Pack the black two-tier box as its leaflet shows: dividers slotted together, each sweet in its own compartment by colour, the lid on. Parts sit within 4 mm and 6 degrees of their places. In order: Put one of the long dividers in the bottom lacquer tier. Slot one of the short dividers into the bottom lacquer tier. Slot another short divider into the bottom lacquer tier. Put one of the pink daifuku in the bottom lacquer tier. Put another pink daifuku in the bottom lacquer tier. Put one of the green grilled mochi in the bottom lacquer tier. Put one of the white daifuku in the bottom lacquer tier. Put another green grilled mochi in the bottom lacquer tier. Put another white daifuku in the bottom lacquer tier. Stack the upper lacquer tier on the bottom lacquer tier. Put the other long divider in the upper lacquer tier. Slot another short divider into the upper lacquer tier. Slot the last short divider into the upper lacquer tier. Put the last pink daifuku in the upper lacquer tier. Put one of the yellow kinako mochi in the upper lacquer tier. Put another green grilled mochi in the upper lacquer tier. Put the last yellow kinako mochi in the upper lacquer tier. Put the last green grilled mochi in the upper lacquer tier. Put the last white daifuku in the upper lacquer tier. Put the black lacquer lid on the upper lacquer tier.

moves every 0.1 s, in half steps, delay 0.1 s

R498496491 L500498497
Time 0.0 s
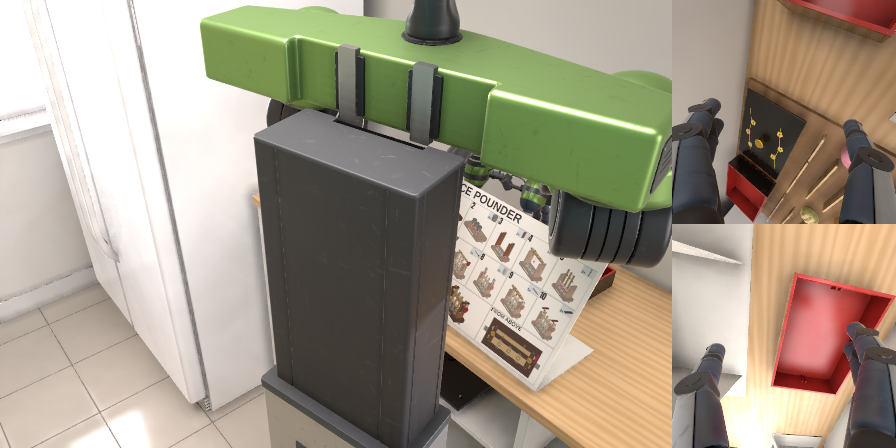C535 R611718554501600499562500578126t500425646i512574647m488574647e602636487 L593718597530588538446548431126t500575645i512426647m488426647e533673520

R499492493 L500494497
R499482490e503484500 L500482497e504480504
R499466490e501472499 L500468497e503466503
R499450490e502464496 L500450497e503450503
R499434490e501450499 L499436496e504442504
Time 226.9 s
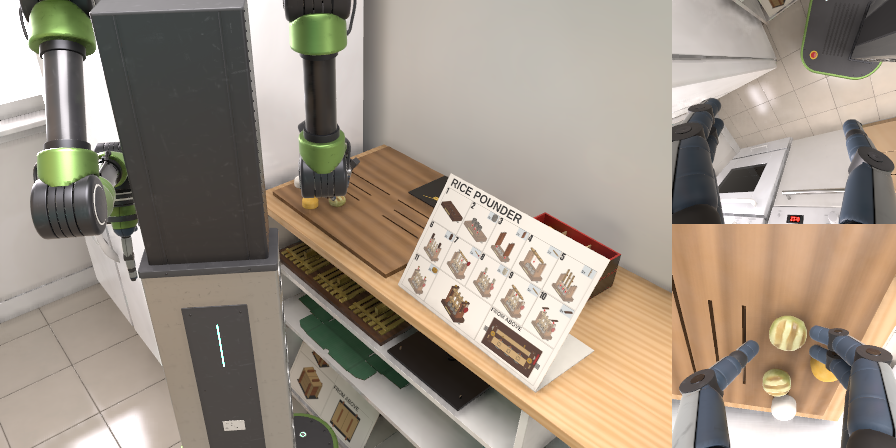C535 R498734638503600504438505422054t500464646i512535646m488535647e492665537 L380719546497597525513525404126t500575645i512426647m488426647e390640466

R497536494
R499524499
hold
R500504500
Rt500505500i500496500m500496500
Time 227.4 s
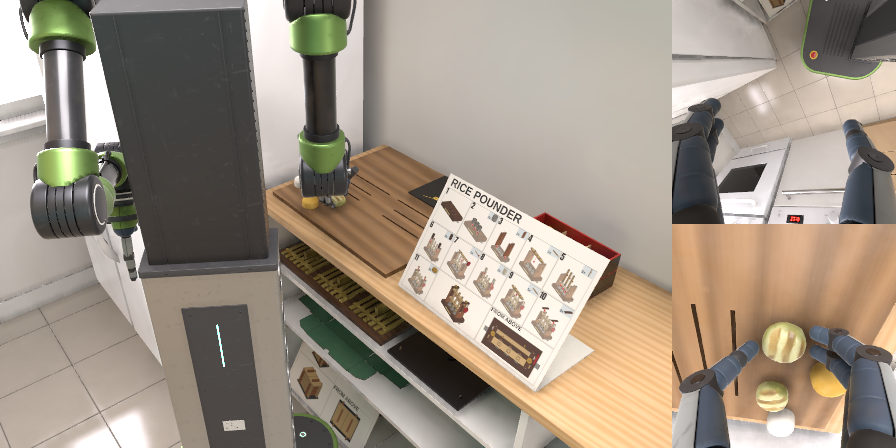C535 R497740637503600504438505422054t500464646i512535646m488535647e492665538 L380719546497597525513525404126t500575645i512426647m488426647e390640466

Ri500495500m500495500
Rt500506500m500495500
Rt500506500i500495500m500495500
Rt500506500i500495500m500495500
Rt500501500i500495500m500499500
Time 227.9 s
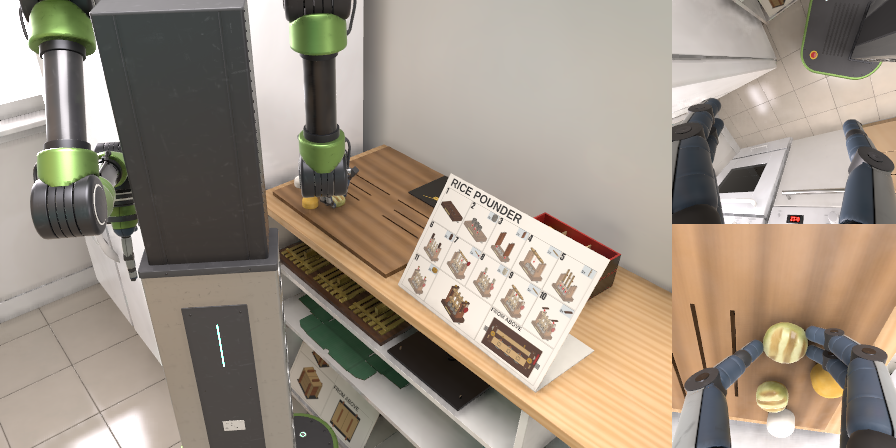C535 R497740637503600504438505422044t500470646i512531647m488531647e492665538 L380719546497597525513525404126t500575645i512426647m488426647e390640466

Rt500503499i500499500m500498499
Rt500507498i500497499m500495499
Rt500509498i500496499m500494499
Ri500495499
Ri500494499m500494499
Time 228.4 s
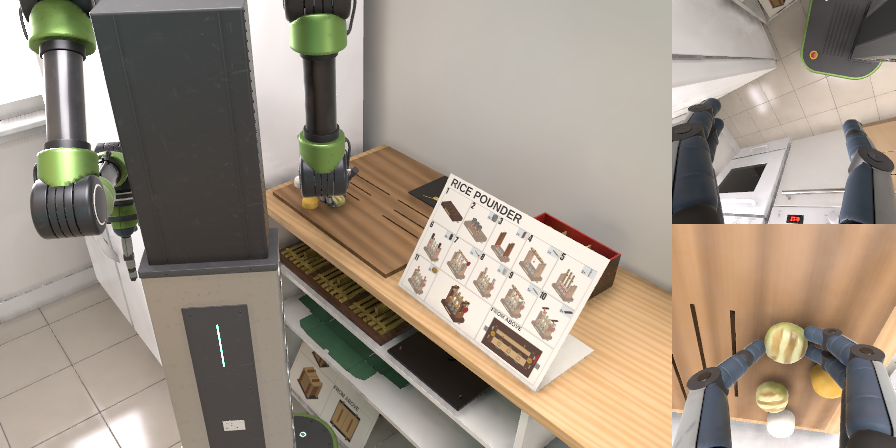C535 R497740637503600504438505422039t500473645i512529647m488529647e492665538 L380719546497597525513525404126t500575645i512426647m488426647e390640466

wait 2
R500490500
R501478499
R507460496499502499500
R519446491499506499500
R552436477499518499500t500506499i500494499m500494499
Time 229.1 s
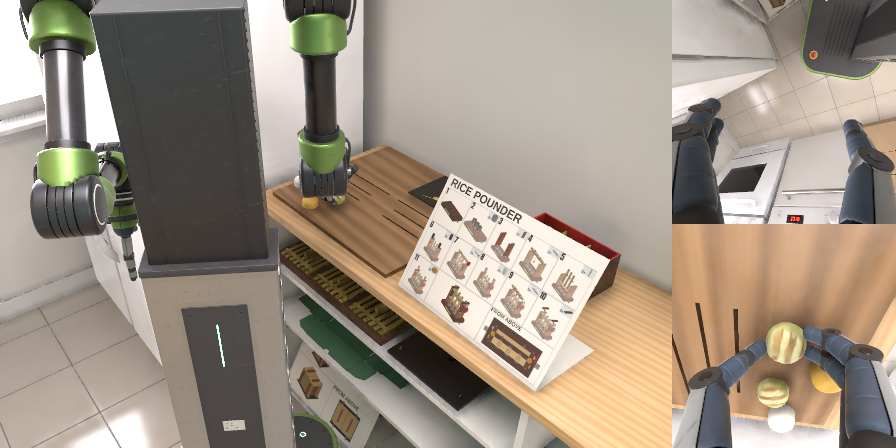C535 R497737637503600504438505422037t500474645i512528647m488528647e492665537 L380719546497597525513525404126t500575645i512426647m488426647e390640466

R587436462499530501500
R619444446499542501500
R637452440499548501500
R648460433499552499500
R652462432499552499500
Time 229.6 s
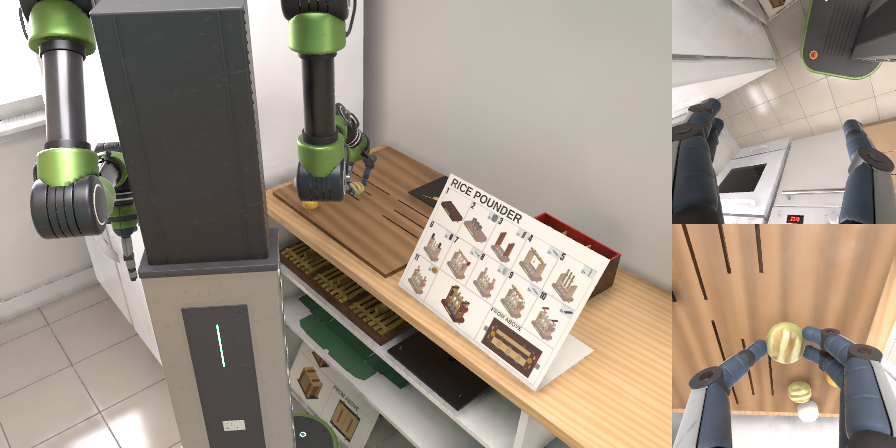C535 R514726630503600503423504436036t500474645i512527647m488527647e491665532 L380719546497597525513525404126t500575645i512426647m488426647e390640466

R653466431499554499500
R652468429497554497500
R652470429497554497500
R654470428497552497500
R654470428499552499500
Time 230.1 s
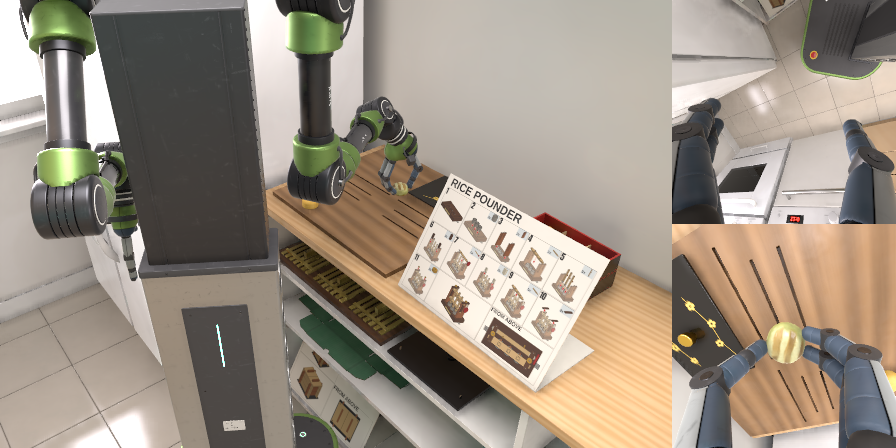C535 R547719615504600501404504471035t500474645i512527647m488527647e489665534 L380719546497597525513525404126t500575645i512426647m488426647e390640466

R655472427497552500500
R654472425497552500500
R654474425497552500500
R652474421499552499500
R651476419499552499500
